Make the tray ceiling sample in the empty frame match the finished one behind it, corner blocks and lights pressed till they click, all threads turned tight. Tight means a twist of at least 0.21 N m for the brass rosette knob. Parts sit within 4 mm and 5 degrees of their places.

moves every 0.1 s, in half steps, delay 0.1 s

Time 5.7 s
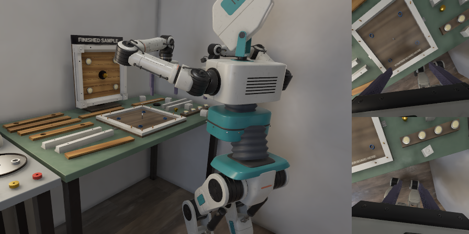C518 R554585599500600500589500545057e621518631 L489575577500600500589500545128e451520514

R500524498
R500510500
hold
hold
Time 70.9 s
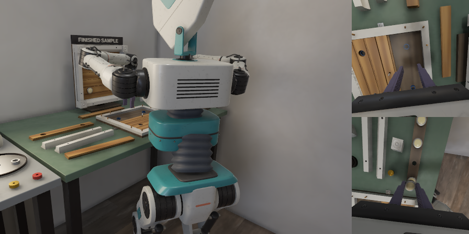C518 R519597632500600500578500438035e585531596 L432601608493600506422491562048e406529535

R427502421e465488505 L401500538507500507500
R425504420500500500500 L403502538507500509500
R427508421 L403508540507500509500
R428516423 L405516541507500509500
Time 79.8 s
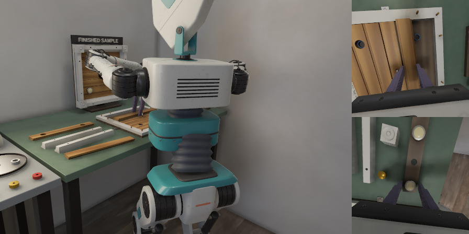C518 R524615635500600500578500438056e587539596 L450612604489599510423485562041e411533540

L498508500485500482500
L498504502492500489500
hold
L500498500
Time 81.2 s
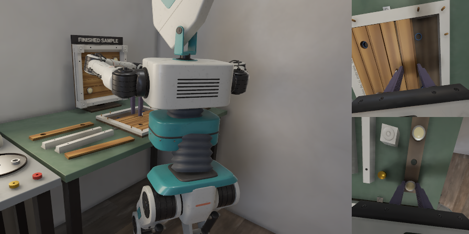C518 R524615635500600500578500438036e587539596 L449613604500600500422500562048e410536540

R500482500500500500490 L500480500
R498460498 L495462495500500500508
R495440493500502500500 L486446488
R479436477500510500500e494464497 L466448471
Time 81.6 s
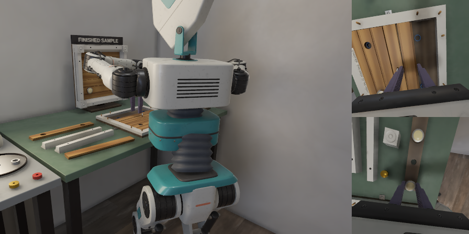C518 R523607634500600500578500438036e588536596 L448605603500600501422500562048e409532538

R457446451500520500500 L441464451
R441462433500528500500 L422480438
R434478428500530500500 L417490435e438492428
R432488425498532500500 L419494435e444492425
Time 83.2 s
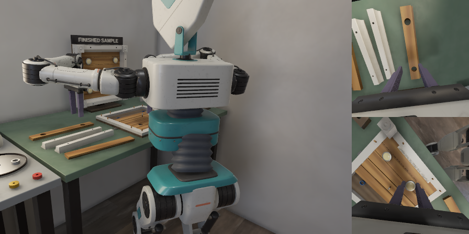C518 R467600571501600501497501400036e539524590 L379602548501600501423500564056e379538472

R455538449500522502500 L442536453
R472536468500514502500 L462536470
R486524486500506502500 L482526487
R496514497 L496514497
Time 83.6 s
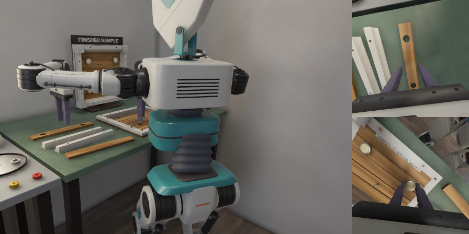C518 R460607563500600501486501401036e530527587 L370609540500600500423500564056e379541466

R500506500498500500500
hold
R500500500500500500500 L500500500
hold
hold
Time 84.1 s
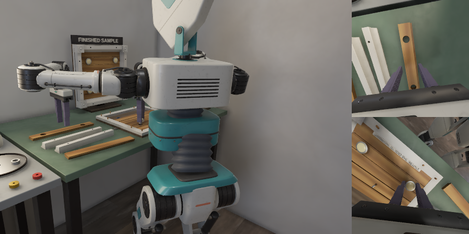C518 R460608563500600500486500401036e530528587 L370609540500600500423500564056e379541466

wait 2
R502504500 L500518500
R502512500 L500532500
R500518500 L500532498
R500520500 L500524500
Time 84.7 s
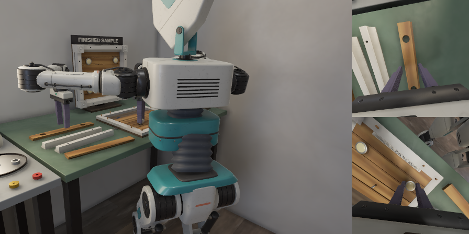C518 R460610563500600500486500401036e530529587 L370614540500600500423500564056e379542466

R500524500 L500516500
R500528500 L500510500
R500526500
R500522500
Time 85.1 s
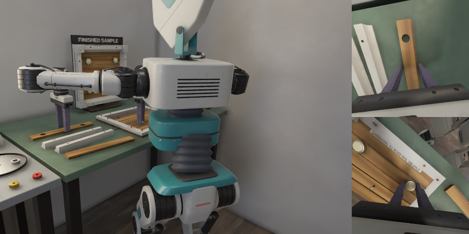C518 R460612563500600500486500401036e530531587 L370617540500600500423500564056e379542466

R502518500500500500500
hold
hold
hold
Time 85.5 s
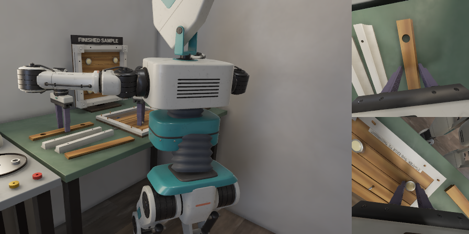C518 R460613563499600500486500401036e530531587 L370617540500600500423500564056e379542466

hold
L497502504
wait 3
R500512500
R500506500
R500500500 L500500500
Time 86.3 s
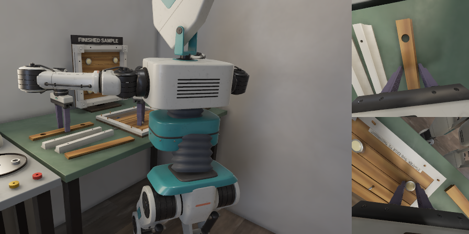C518 R460613563500600500486500401036e530531587 L370617541500600500423500564056e379542466

R500496500
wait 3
R500500500
R500502500500500500513 L500500500500500500476
R500504500
hold
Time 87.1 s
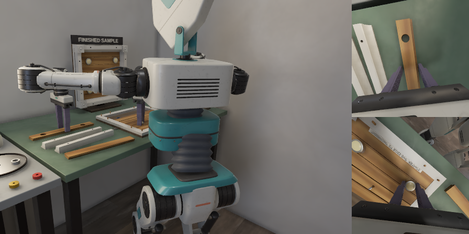C518 R460612563500600500486500401036e530530587 L370617540500600500423500564056e379542466

hold
hold
hold
R500498500
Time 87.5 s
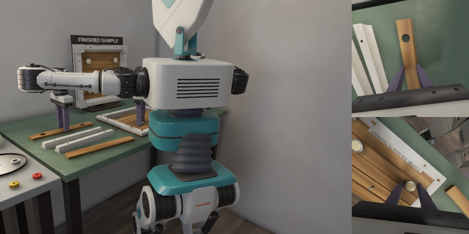C518 R460613564500600500486500401049e530531587 L370617540500600500423500564041e379542466

R502492500 L500490500
R502482500500500500525 L500474500
R500468500 L500450500
R500456500 L500432500e502484500
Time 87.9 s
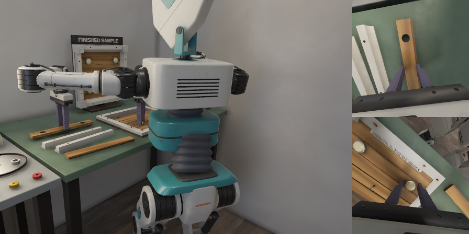C518 R460609563500600500486500401063e531529587 L370611540500600500423500564041e379541466

R500450500 L500428500e502482502
R500454500 L502434500
R500470500 L500456500
R500486500 L500476500
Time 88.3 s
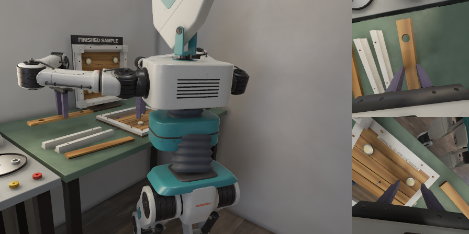C518 R460600563500600500486500401074e532524587 L370597541500600500423500564041e379538466

R500496500 L500490500
hold
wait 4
L500502498
hold
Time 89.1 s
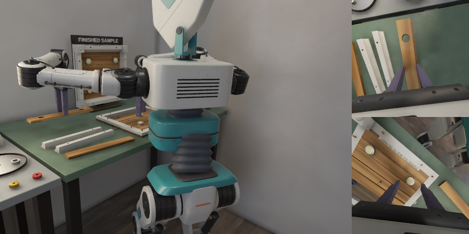C518 R460599563500600500486500401074e532524587 L370596541500600500423500564041e379538466

hold
hold
B500500498
B500500491
B500500482
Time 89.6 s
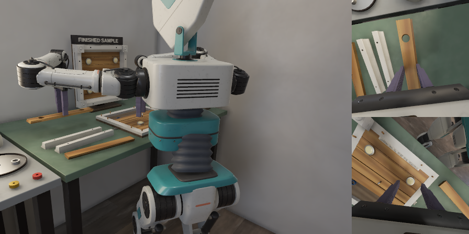C518 R461599564500600500485500401074e533524586 L370596541500600500423500564041e379538468

B500500472
R502500500 L502498502 B500500464
B500500456
L502498502500502500500 B500500448
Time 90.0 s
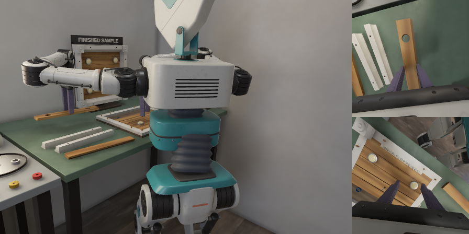C518 R468599569500600500476500403074e543524584 L376596555500600500430500571041e378538482

B500500440
B500500434
R502500500 B500500430
L502500500 B500500426
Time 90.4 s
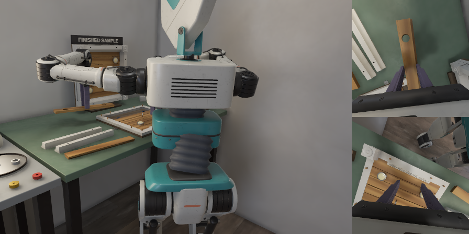C518 R484599576500600500458500409074e562524577 L391596580500600500445500584041e380538510

B500500423
B500500421
R500500500 B500500420
B500500420
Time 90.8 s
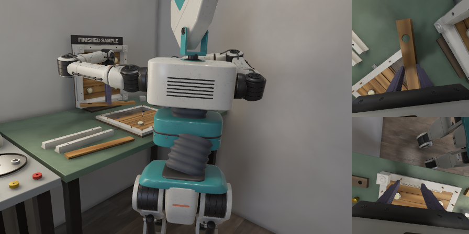C518 R506599581500600500438500422074e582524564 L416596607500600500466500594041e389538542

B500500421
B500500424
B500500428
B500500433
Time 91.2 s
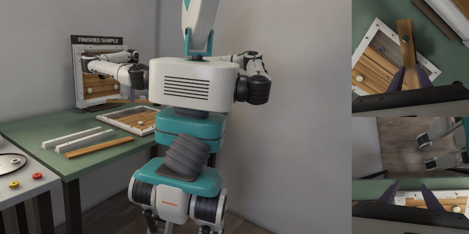C518 R529599581500600500421500439074e598524547 L448596627500600500490500599041e405538571

B500500439
B500500445
L498500500 B500500452
B500500461
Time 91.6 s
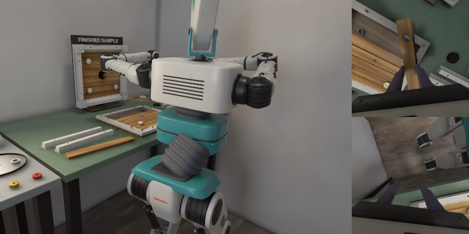C518 R547599577500600500411500455074e607524532 L477596638500600500509500600041e421538589

B500500470
R498500500 L498500500 B500500478
B500500487
R498500502 L498498500
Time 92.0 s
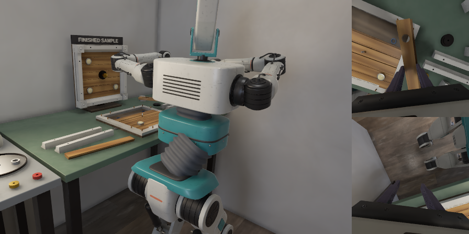C518 R553599575500600500408500462074e610524525 L487596641500600500516500599041e428538595

hold
hold
L500500500
hold
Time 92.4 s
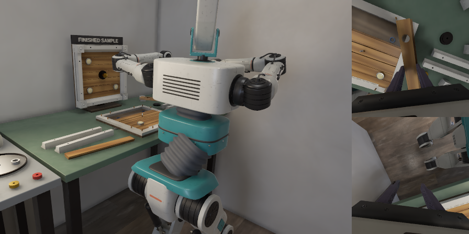C518 R553599575500600500408500462074e609524526 L487596641500600500516500599041e428538595

hold
L495492495500496500500
L485486490500490500500
L472484482500482500500
L461488474500476500500
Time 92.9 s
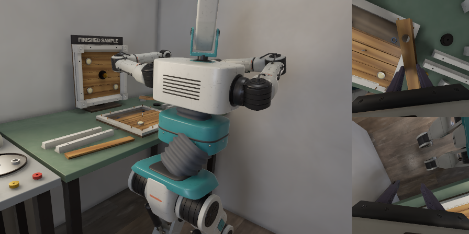C518 R553599575500600500408500462074e609524525 L485595639500600500511500599041e425539592

L452490469500470500500
L447494464498464500500
L445496462498462500500
L445498464500464500500
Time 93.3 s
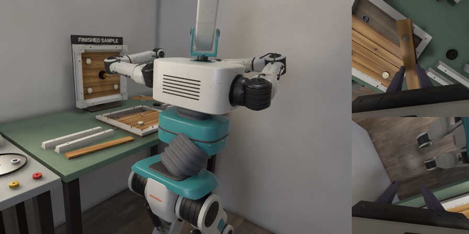C518 R553599575500600500408500462074e609524525 L474593632500600500486500599041e417544583

L445498464500464500500
L443500463498464502500
L445500464498464502500
L445502462498464500500
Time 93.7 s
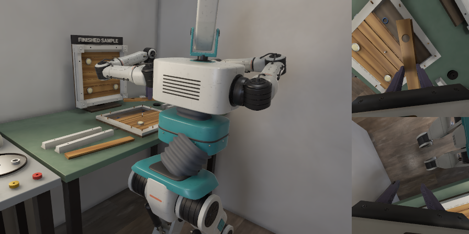C518 R553599575500600500408500462074e609524525 L462593624500600500460500592041e409549572

L445506462500464500500e471512439
L443510463500462500500e471500433
L443518463498464502500e472488429
L447528464498466502500e476478430
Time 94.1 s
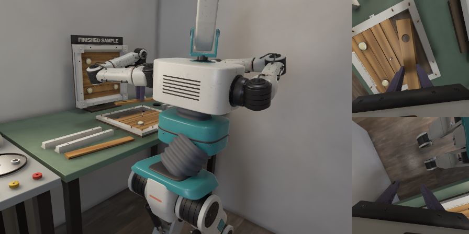C518 R553599575500600500408500462074e609524525 L449594616501600501436500576041e403549558

L458544472500472500500e483472437
L468552481500480500500e487476448
L483542489500490500500e494486471
L494524497e498500488
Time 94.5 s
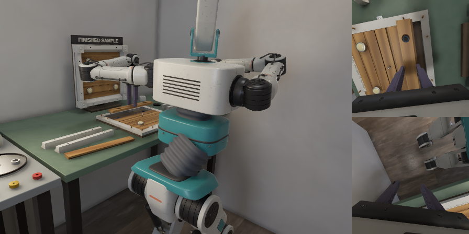C518 R553599575500600500408500462074e609524525 L441604610500600500422500563041e400545547

L500510500
hold
hold
hold
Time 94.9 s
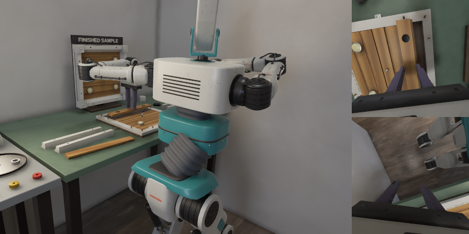C518 R553599575500600500408500462074e609524525 L441606610500600500422500563041e400545547

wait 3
L502500498498498502500
L504502499497498504500
L502514498
L500526500
L502520502
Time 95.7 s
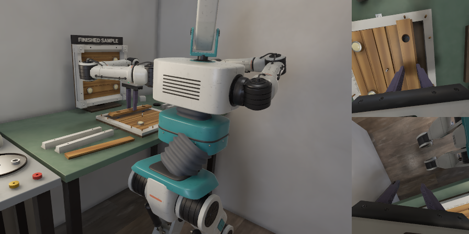C518 R553599575500600500408500462074e609524525 L441609610498600499422499562041e400544548

L503506505
L503502505502500498500
L502506502503500496500
L500512500
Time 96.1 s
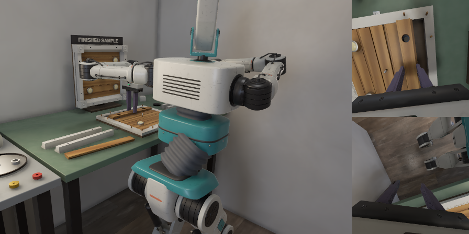C518 R553599575500600500408500462074e609524525 L441611610499600499422500562041e400544548

L500514500
L502508498
L502506498502500500500
hold
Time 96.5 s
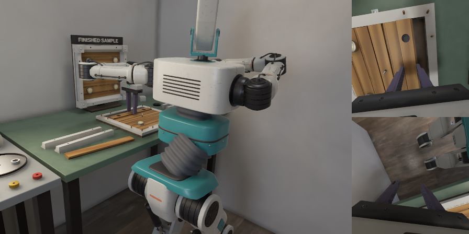C518 R553599575500600500408500462074e609524525 L441612610500600500422500562041e400544547

L502506498
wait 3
L502496498
L502488498
L502480498
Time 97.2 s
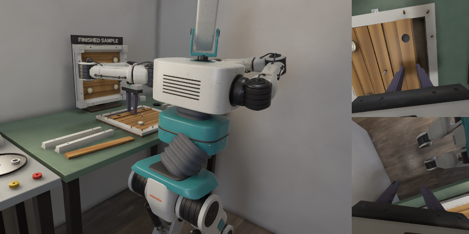C518 R553599575500600500408500462074e609524525 L442612610500600500422500562041e400544547

L500478500
L500486500
hold
hold
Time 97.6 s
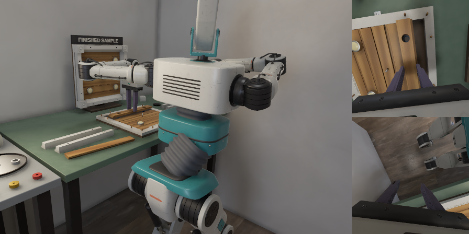C518 R553599575500600500408500462074e609524525 L442608610500600501422500562041e400544547

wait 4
L496500499498500500500
L494502499496500501500e501504506
L496508499e500506502
L498512502
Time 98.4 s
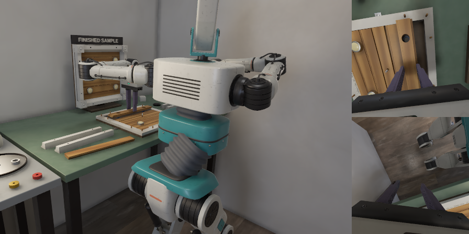C518 R553599575500600500408500462074e609524525 L441609610500600499422501562041e400545548

L502510502
L503506505
L503504505502500498500
L502506502505500497500
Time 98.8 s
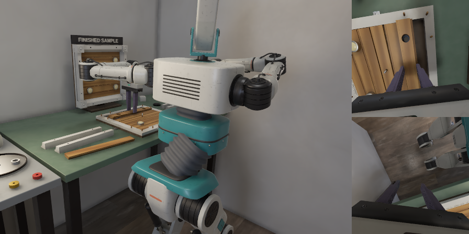C518 R553599575500600500408500462074e609524525 L441611611499600499422500562041e400545548

L500510500
L500512500
L502508498
hold
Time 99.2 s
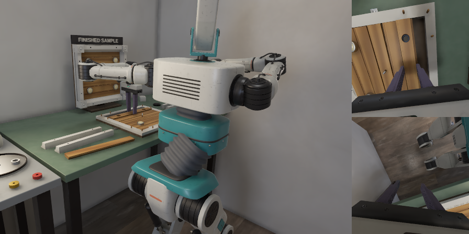C518 R553599575500600500408500462074e609524525 L441613610501600500422500562041e400545547

L502502498
hold
hold
hold
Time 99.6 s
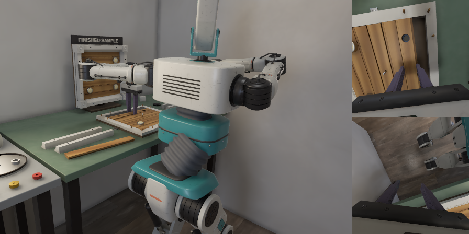C518 R553599575500600500408500462074e609524525 L442613610501600501422500562041e400545546

hold
L500500500500500500510
L500500500500500500507
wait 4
L500496500
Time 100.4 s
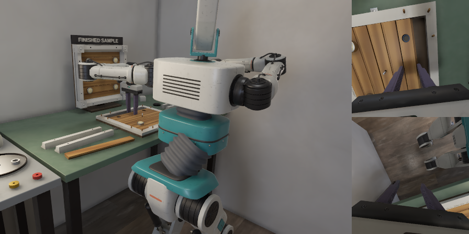C518 R553599575500600500408500462074e609524525 L442613610501600501422500562048e400545546

L500488500
L500474498500500500512
L500458498
L500450500e501504506
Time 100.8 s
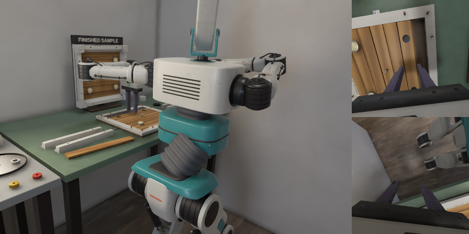C518 R553599575500600500408500462074e609524525 L442607610501600501422500562056e400544546

L500450500e503506510
L500462500
L500480500
L500494500498500502500
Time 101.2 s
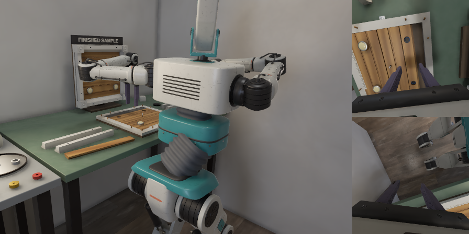C518 R553599575500600500408500462074e609524525 L442599610501600501422500562060e400545547

hold
hold
hold
B503500500
B511500500
